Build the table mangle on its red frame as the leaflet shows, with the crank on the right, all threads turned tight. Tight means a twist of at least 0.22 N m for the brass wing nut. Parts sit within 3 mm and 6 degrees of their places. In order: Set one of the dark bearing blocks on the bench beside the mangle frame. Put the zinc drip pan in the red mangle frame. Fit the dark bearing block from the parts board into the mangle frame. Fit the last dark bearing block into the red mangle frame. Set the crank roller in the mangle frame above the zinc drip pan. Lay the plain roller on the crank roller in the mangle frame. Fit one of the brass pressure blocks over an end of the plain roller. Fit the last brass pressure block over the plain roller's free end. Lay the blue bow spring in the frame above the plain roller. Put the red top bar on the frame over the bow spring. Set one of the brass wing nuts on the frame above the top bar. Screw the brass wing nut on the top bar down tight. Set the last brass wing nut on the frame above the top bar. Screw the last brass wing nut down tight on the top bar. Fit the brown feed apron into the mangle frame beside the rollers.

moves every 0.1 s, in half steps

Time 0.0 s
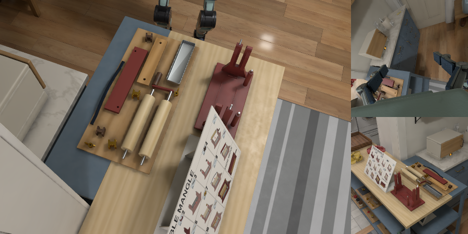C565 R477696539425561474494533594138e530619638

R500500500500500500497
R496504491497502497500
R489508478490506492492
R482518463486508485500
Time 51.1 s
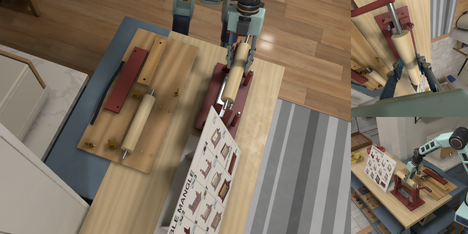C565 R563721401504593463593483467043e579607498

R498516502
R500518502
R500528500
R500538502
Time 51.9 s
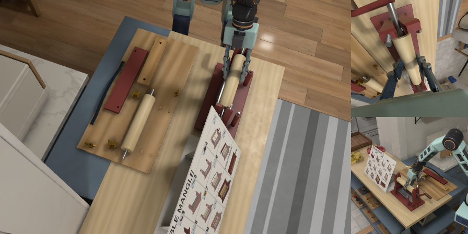C565 R563737401503592462593483468043e578612488

R498544502
R500534502
R500524502e498512482
R500516502
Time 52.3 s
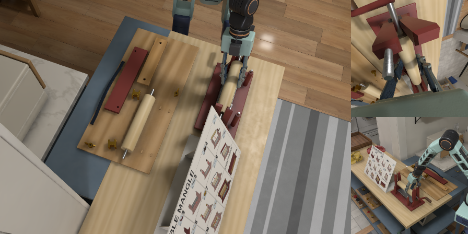C565 R563747401503592462593483468043e575615482

hold
R498500502
hold
hold
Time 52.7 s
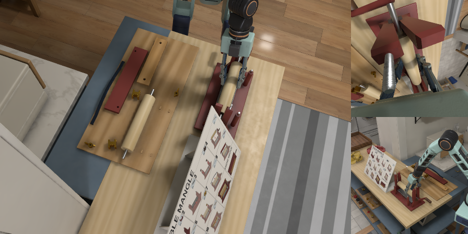C565 R563749402504592462593483468043e575615481

R500500500500500500510
hold
hold
hold
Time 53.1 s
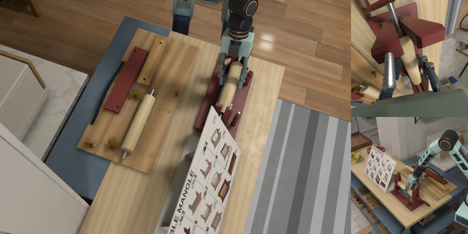C565 R563749402504592462593483468054e575615481

hold
hold
R500486500
R496468501
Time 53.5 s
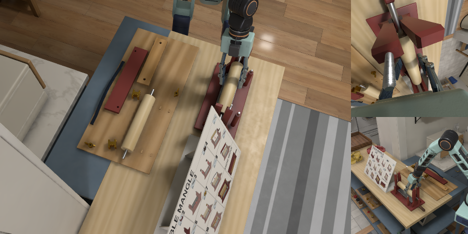C565 R563748401504592462593483467054e575615482

R483454496
R462452488500500502504
R434468478503500505500
R412488470504500507506
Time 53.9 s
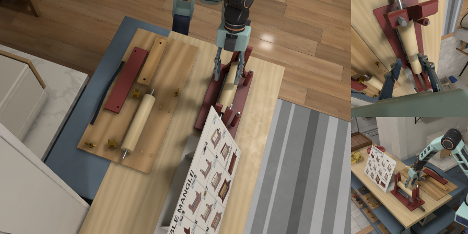C565 R554738399502593463593485468058e576613485

R402502466506502507500
R403504468504502507500
R401506469502500510500e478532456
R401508469502500510505
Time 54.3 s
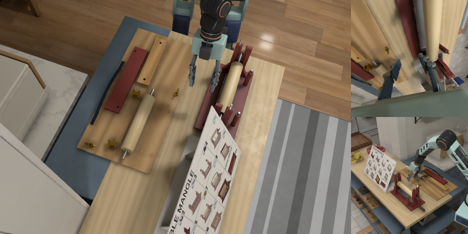C565 R532739392496594466594492467060e570619475

R402510466502500508500
R400512465499500506500
R404514466
R406516465498500502505
